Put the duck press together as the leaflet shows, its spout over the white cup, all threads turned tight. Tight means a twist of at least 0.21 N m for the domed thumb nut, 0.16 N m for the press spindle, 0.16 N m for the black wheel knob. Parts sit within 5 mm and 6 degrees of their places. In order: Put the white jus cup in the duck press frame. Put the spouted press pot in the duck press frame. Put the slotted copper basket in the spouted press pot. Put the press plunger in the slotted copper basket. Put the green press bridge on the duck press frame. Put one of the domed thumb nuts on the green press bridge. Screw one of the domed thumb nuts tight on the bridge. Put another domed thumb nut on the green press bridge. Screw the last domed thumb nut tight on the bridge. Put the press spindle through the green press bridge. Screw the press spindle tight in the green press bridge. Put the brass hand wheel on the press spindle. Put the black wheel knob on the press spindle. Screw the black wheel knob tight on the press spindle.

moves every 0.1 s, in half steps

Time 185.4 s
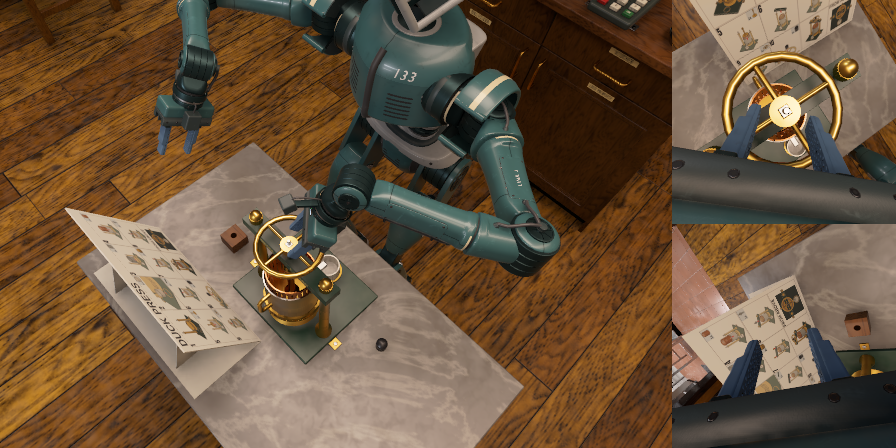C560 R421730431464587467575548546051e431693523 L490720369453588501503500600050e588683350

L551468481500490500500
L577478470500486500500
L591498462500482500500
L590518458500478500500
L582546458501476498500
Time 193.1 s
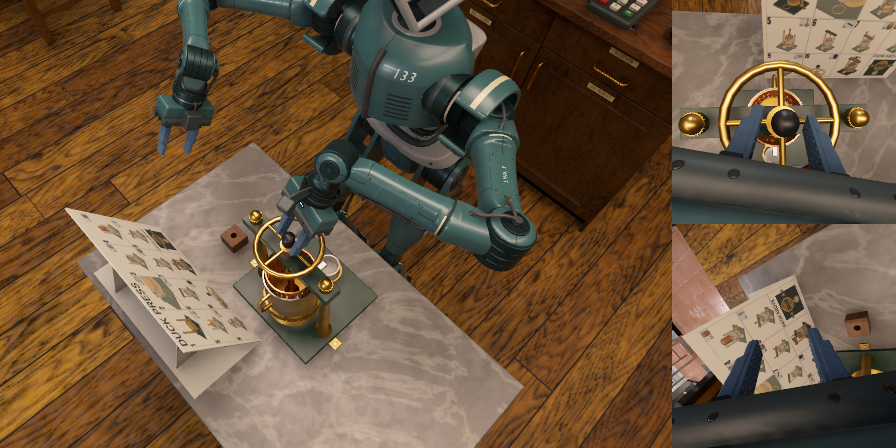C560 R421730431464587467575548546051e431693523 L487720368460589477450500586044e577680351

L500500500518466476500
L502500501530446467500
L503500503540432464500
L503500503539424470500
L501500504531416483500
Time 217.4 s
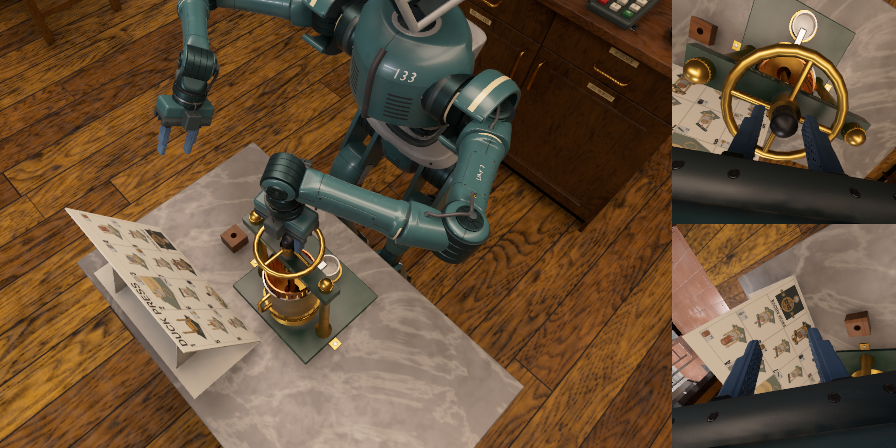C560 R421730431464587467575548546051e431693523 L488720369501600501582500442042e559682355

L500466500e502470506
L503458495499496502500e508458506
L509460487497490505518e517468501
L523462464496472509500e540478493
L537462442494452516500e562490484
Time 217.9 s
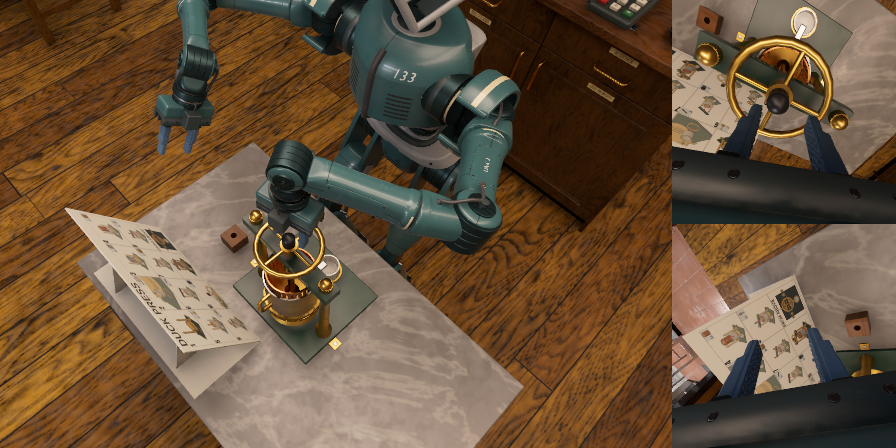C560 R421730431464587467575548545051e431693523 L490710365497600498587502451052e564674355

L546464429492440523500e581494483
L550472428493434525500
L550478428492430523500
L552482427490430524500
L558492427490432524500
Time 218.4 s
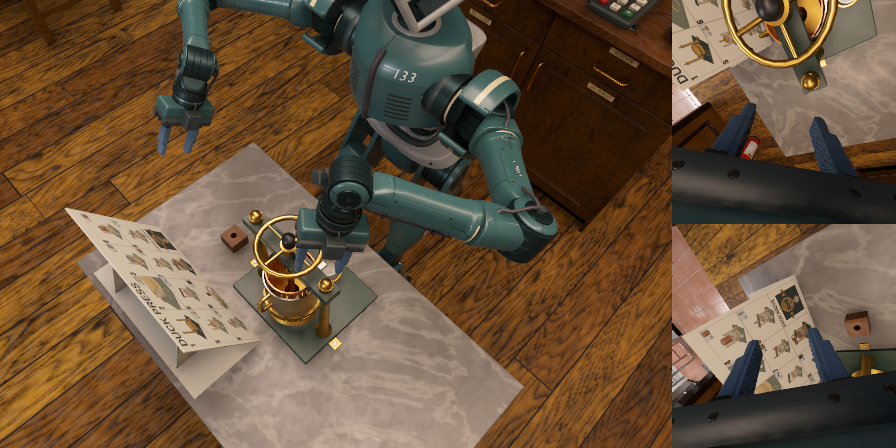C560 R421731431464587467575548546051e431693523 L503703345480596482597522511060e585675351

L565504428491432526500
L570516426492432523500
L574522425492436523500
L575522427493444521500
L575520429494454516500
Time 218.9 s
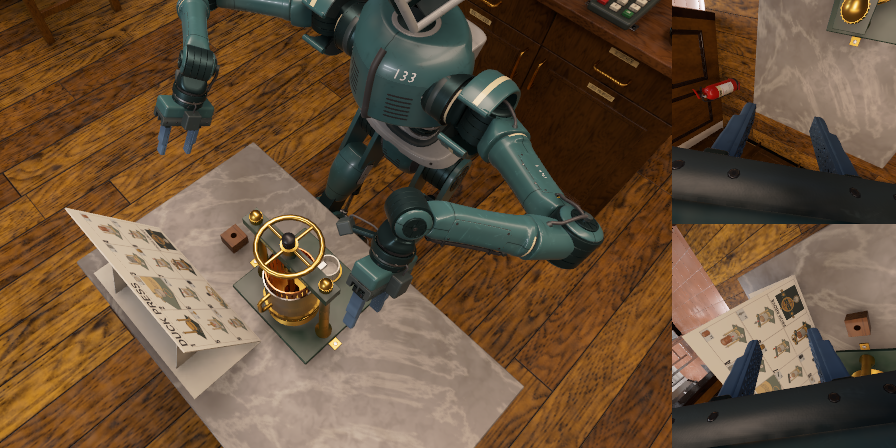C560 R421730431464587467575548546051e431693523 L521706326476590462570543557060e607682353

L560516441494468510500
L542514459497482505500
L523508479499492502500
hold
L500500500
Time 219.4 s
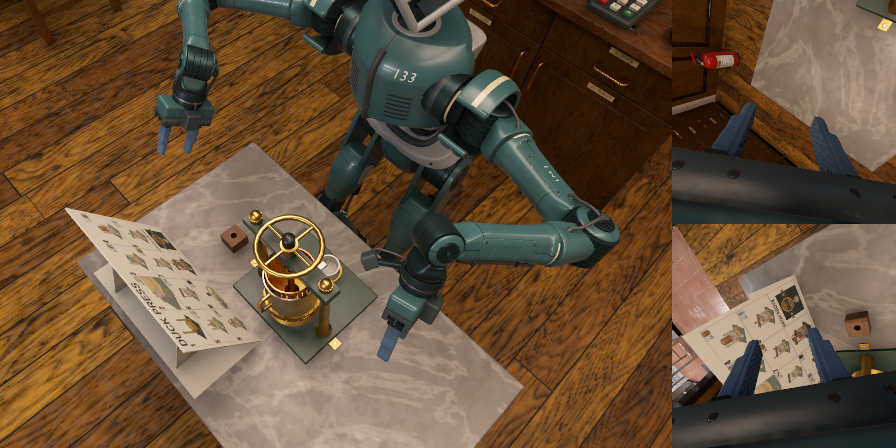C560 R421730431464587467575548546051e431693523 L533709315478587455552549569060e615685355

hold
L500500500
hold
hold
hold
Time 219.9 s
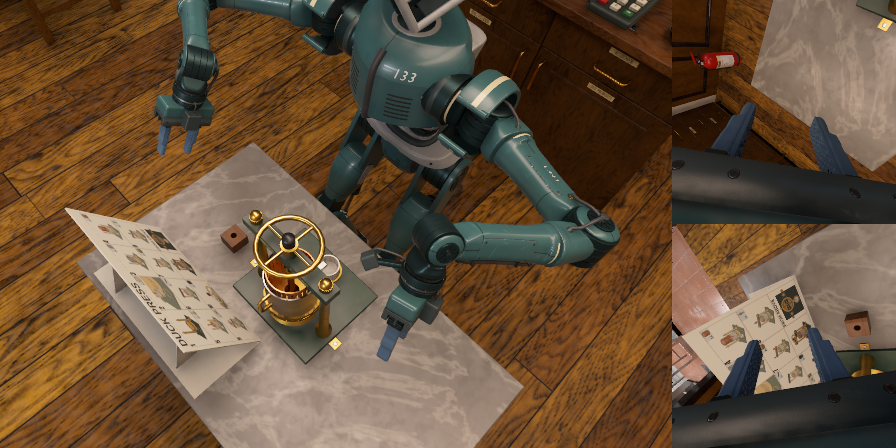C560 R421730431464587467575548546051e431693523 L533709315478587455553549569060e615685355

hold
hold
hold
hold
hold
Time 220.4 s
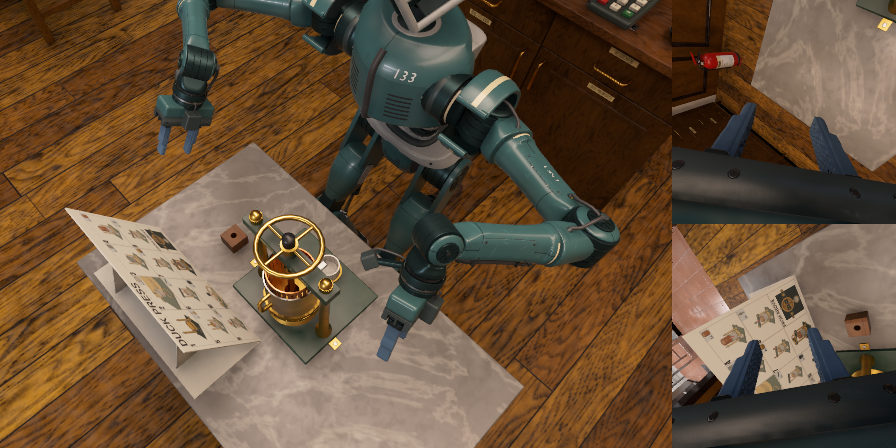C560 R421730431464587467575548546051e431693523 L533709315478587455553549569060e615685355

done
